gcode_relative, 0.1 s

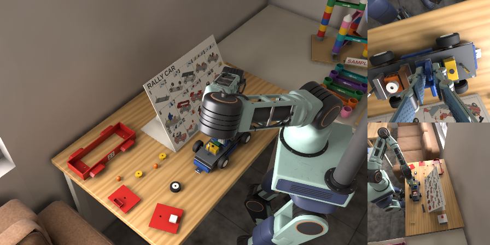R 288 -78 98, 0 0 -100, 40 92 0, 17. Base. Camera 192 845 1138, 18 -66 -73, -96 -28 1

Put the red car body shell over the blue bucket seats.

G91 G1 X2.1 Y1.6 Z9.6 A0.0 B0.0 C0.5 S16.9
